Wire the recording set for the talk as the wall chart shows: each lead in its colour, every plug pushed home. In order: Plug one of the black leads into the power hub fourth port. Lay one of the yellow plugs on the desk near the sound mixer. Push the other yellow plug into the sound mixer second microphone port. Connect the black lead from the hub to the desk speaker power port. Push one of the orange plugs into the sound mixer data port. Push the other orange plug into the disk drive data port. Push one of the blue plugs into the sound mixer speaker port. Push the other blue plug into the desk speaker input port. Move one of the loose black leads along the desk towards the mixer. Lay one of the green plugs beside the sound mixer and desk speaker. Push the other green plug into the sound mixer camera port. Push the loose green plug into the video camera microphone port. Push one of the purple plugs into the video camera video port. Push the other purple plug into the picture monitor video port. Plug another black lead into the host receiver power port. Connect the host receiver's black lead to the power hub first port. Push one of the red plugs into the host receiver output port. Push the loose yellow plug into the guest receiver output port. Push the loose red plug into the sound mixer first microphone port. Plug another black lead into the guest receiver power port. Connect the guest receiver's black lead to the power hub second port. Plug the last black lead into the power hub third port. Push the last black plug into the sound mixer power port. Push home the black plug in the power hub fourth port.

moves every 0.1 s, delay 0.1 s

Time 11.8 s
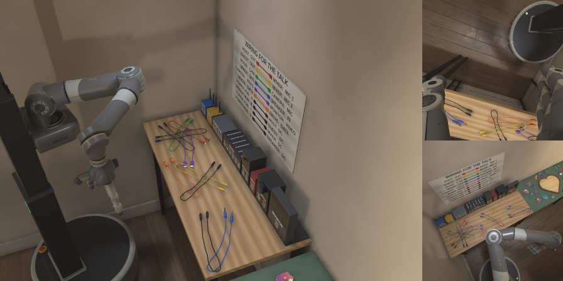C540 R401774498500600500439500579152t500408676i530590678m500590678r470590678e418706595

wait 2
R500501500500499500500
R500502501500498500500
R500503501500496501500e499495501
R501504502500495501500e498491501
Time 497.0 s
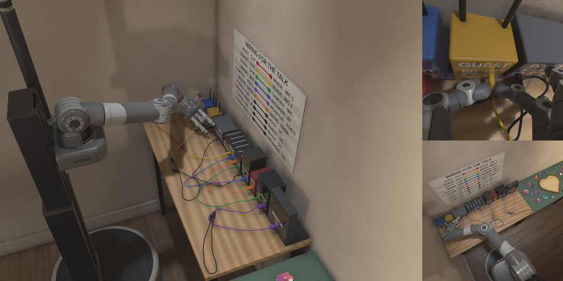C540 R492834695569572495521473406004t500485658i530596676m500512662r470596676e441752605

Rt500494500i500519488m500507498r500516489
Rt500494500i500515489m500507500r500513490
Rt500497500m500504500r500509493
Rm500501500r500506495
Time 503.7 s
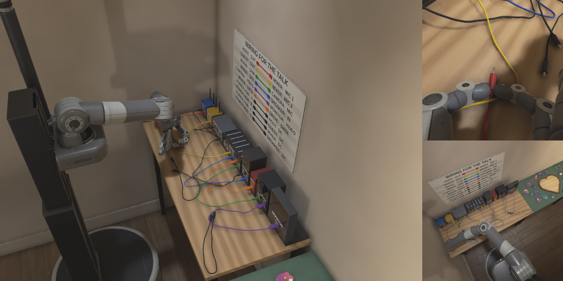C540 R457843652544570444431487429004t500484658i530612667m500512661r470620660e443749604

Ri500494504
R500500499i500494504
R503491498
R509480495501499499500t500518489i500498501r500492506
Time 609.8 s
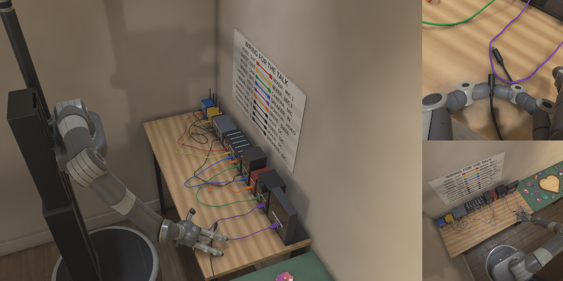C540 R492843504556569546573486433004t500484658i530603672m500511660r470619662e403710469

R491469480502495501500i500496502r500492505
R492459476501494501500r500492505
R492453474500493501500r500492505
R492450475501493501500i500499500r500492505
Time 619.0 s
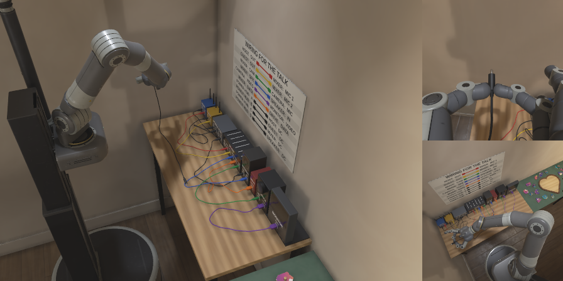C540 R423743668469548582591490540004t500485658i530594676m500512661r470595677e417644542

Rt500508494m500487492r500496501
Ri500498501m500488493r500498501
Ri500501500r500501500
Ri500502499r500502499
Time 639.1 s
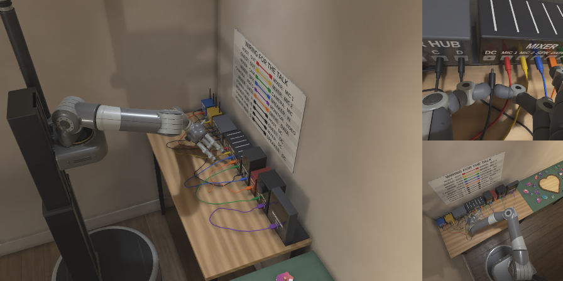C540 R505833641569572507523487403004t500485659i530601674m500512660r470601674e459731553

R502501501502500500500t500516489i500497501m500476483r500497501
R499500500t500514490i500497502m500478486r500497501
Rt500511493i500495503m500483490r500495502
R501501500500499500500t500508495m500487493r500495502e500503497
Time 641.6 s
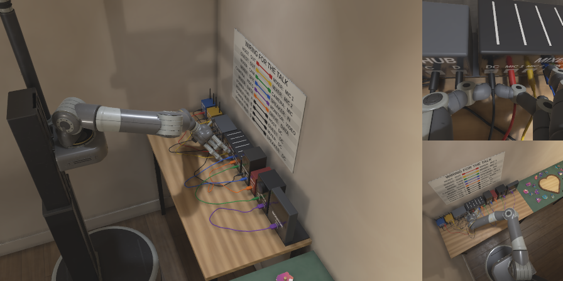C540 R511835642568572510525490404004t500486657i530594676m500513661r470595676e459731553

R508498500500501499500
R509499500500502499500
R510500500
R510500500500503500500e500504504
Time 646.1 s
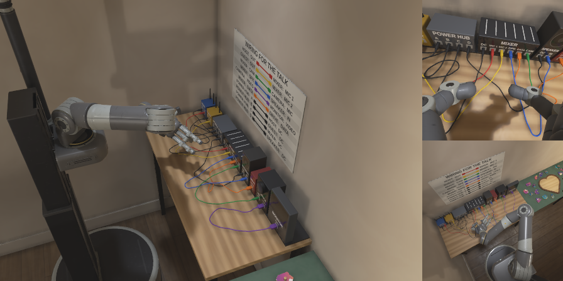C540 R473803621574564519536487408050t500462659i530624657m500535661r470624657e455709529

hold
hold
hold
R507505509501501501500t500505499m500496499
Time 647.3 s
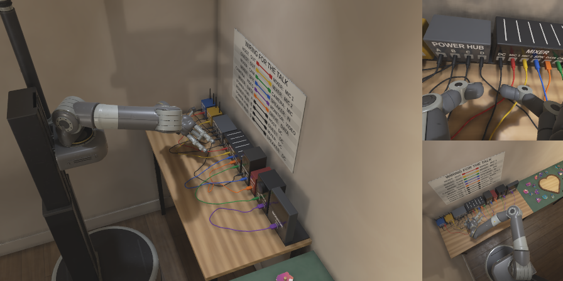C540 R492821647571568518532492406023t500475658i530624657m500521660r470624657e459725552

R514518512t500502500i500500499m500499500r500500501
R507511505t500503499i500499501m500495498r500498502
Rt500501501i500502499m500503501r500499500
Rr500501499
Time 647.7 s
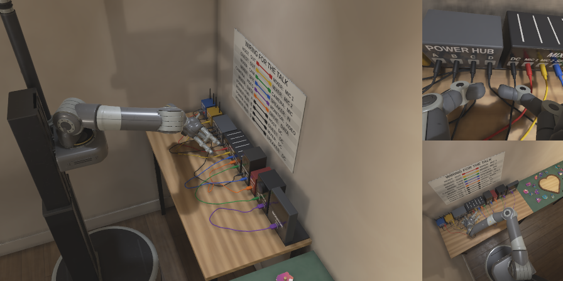C540 R497827652571568518531493405018t500477658i530624657m500518659r470624657e459728556

Rr500505496
R501501500r500505496
R506505503e499507502
R512510505e499510505
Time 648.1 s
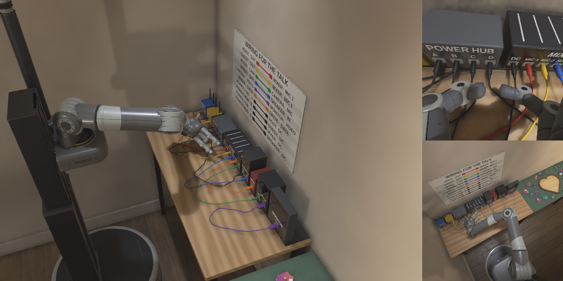C540 R497828652571568519532493405020t500477658i530625657m500521660r470625657e459729555

R514511506e499509506
R512510506501500501500
R506509504505500502500
R500511500508500503500
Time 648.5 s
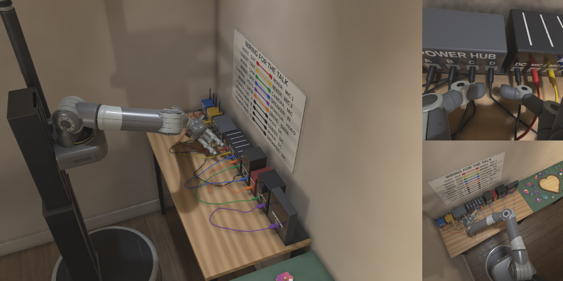C540 R503832654571568519531494405020t500477658i530625657m500521660r470623658e459732557

R499508498506500502500
R500506498r500502498
Rr500502497
Rt500500499r500503497
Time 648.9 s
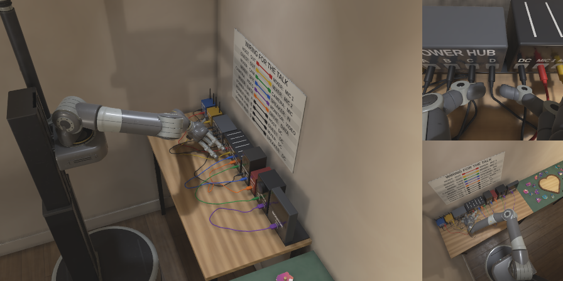C540 R503835654569569524531501405020t500477658i530625657m500521660r470624658e459735554

Rt500505499m500496500r500502498
Rt500505500m500495500r500502498
Rm500495500
Rt500504500m500495500
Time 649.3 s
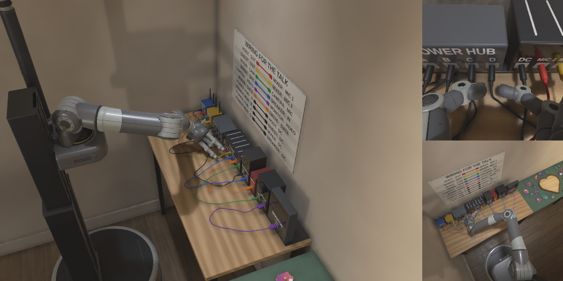C540 R503835654569569524531501405015t500480658i530625657m500518660r470623658e459735554

R500500500t500504500m500495500
Rm500495500
Rt500504499m500495500
R500500500501500500500t500504499m500495500
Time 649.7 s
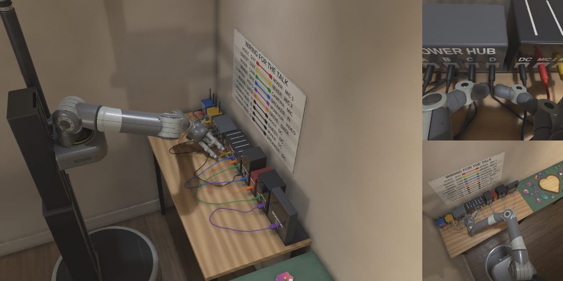C540 R503835654569569524531501405005t500484658i530625657m500511660r470622659e459735554

Rt500505500m500495500
Rm500495500
Rt500505500m500499500
Rt500503498m500494497r500502498
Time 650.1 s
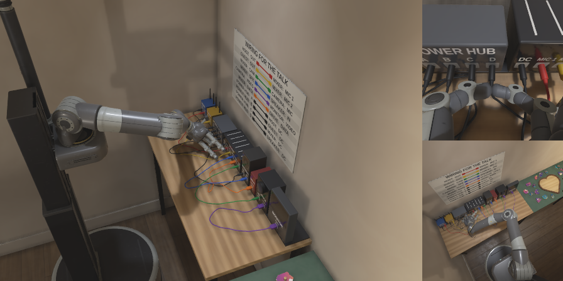C540 R503835654569569524531502405000t500487659i530625657m500508661r470622659e459735554

R501501500t500504497i500498502m500493496r500500499
Ri500497503r500499500
Ri500497503
Rr500501499
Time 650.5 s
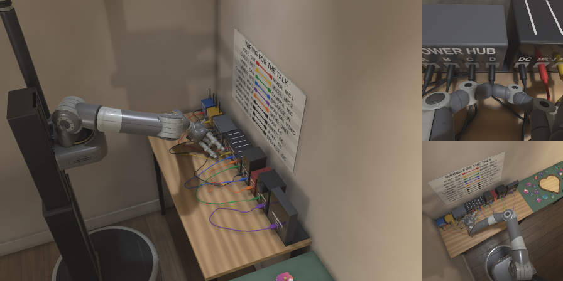C540 R503835654569568524531502405000t500488658i530623658m500507660r470619662e459735554

Ri500498501
hold
R501499499
R502498498
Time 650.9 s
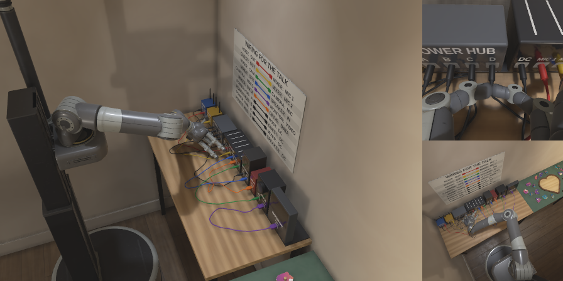C540 R503835654569568524531502405000t500488658i530617663m500507660r470617663e459735554

R503497499
R503498501i500505496
R505500502
R507501502
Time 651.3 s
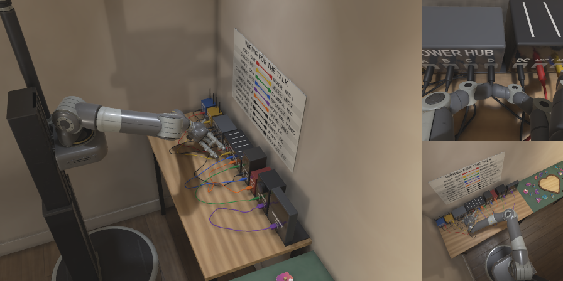C540 R503835654569569524531502405000t500488658i530615665m500507660r470617664e459734553

R509500502
R510498502
R509499503
hold
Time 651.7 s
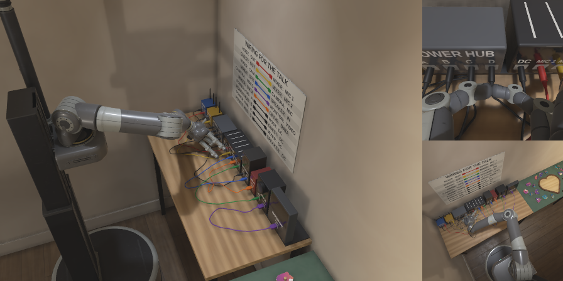C540 R504835654568569524531502405000t500488657i530618663m500507659r470617664e459734554

hold
R508499502
R505500500
R501500498
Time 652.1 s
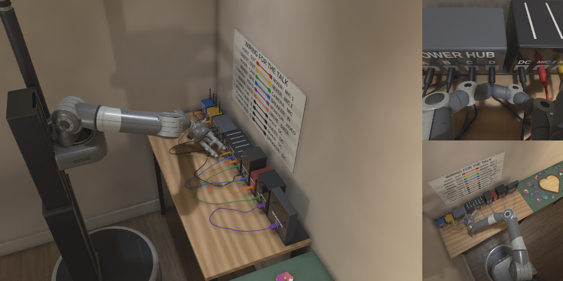C540 R504835654568569524531502405000t500488657i530618663m500507659r470617664e459734554

R499501498
R499500499
Rm500494497
Rt500504498m500493497r500503498
Ri500501499m500492496r500502498
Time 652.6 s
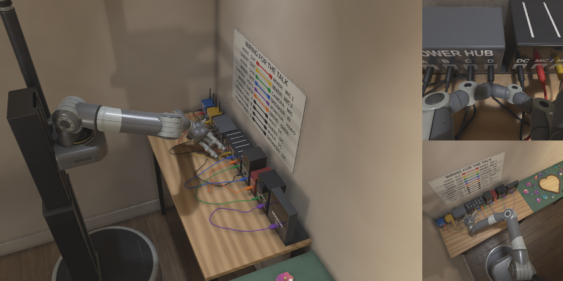C540 R503835653569568524531502405000t500487658i530618663m500507660r470617664e459734554

Rt500505497m500492495
Rt500506497i500501499m500491495r500499500
Ri500503498r500497502
Rt500503497i500505496m500495496r500499501
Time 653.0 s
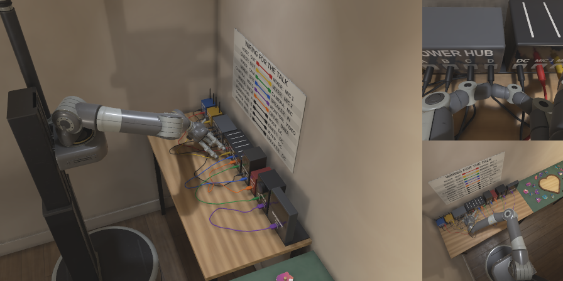C540 R503835653569568524531502405000t500487658i530616665m500506660r470618662e459734554

Rt500498499m500504499r500504497
Rt500494500i500506495m500510500r500507494
Rt500494500i500505495m500511500r500506494
Rm500507500r500505495
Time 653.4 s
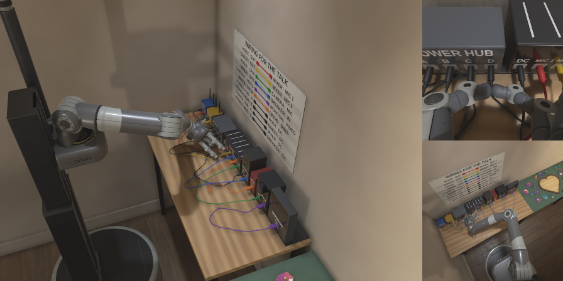C540 R503835654569568524531502405001t500486658i530621660m500510660r470621660e459734554

Ri500503497m500503500r500504497
Ri500503497
Ri500503497r500499501
R500496500
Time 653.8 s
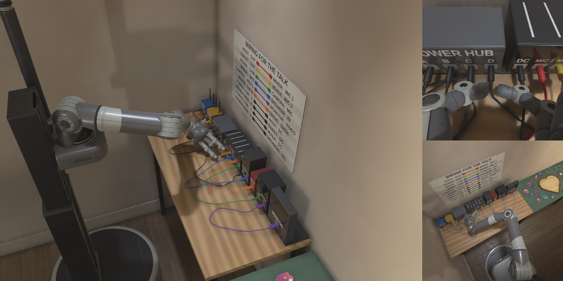C540 R503835654569568524531502405012t500482658i530621661m500517660r470627655e459734554

R499490500i500503497
R499484499i500503497
R498481499i500503497e501488495
R493479499i500503497e501488494
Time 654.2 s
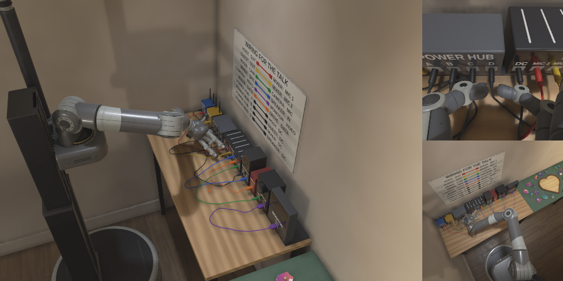C540 R503829653569568524531502405012t500481658i530618663m500517660r470625656e459730552

R486476500t500496500i500503497m500504500e500487495
R474472504499498499500t500487501m500513500e501485499
R463471509499497498500t500482502m500518502e501484505
R455475514499496497500e501490512
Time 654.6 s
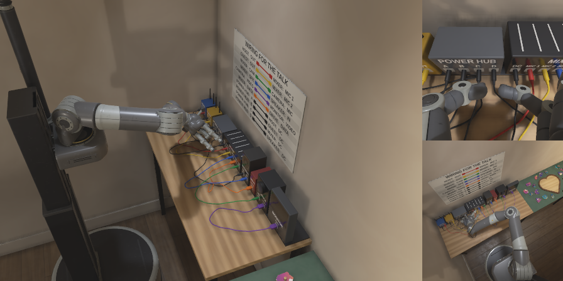C540 R496820654569568525533502406020t500477658i530616664m500521660r470625656e459725551

R452477518499496496500m500508501e501493520
R452488520499495496500i500506495e500502527
R457496522499495497500e499506531
R471507518499497498500e499511525
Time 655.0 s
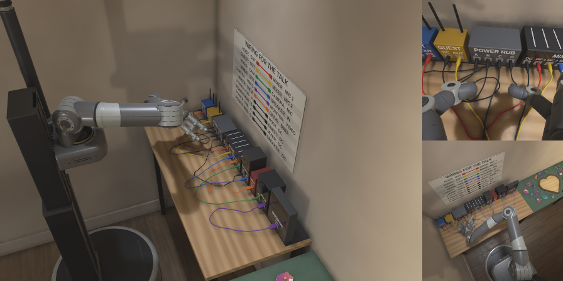C540 R473810662570564530540498409049t500463659i530617664m500535661r470625656e459723561

R486513513499498498500i500505496e498513520
R495510507i500505496e499509510
Ri500505496
Ri500504496
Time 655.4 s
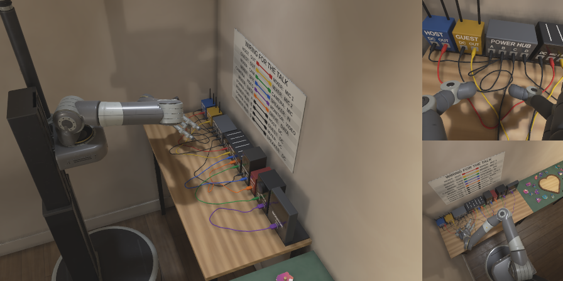C540 R468814667571563531542497409050t500463660i530621661m500535661r470625656e459726566

hold
Ri500503497
hold
R500500500i500503497
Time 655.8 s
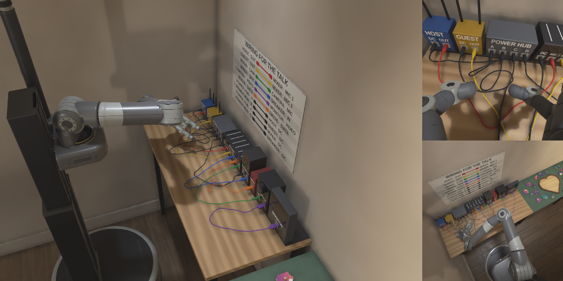C540 R468814667571563531543497410049t500463660i530621660m500535661r470625656e459726566

Ri500504496
hold
Ri500503497
hold
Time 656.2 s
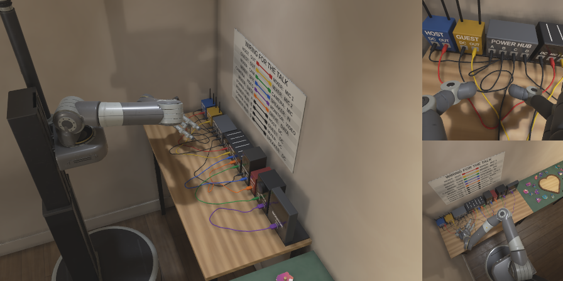C540 R468814667571563531543497410049t500463660i530621660m500535661r470625656e459726566

hold
Ri500503497
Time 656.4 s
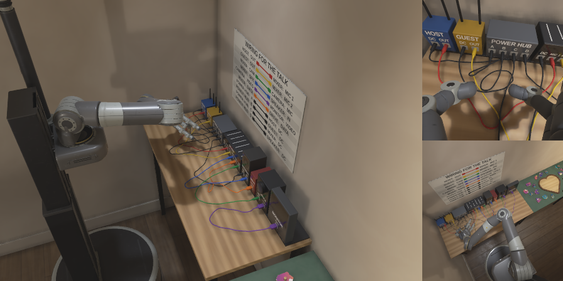C540 R468814667571563531543497410049t500463660i530620661m500535661r470625656e459726566

hold
Ri500503497
Ri500503497
Ri500503497
Ri500506494
done
